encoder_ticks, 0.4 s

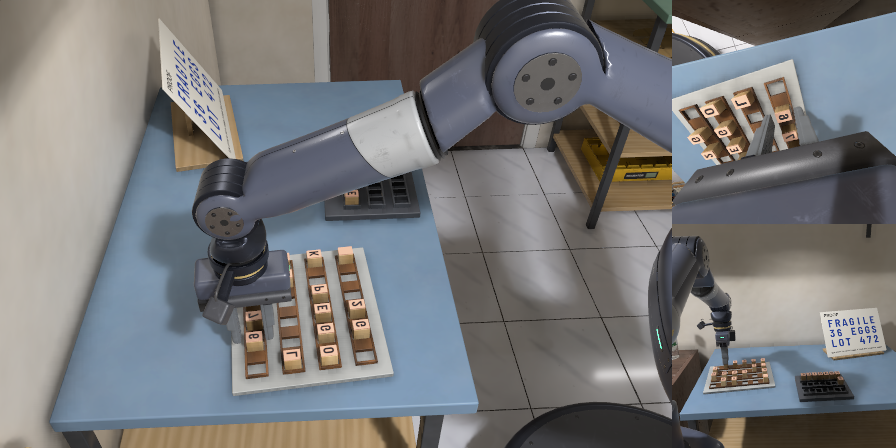R joints -16 74 40 0 67 82, 669 180 46, -1 0 -100, 91 42 -1, 31. Torso joints 549. Camera 406 643 698, 22 -71 -67, -96 -29 -1
1861,2888,2505,2048,2806,2979,31,549

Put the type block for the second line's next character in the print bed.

1861,2902,2504,2048,2794,2979,15,549
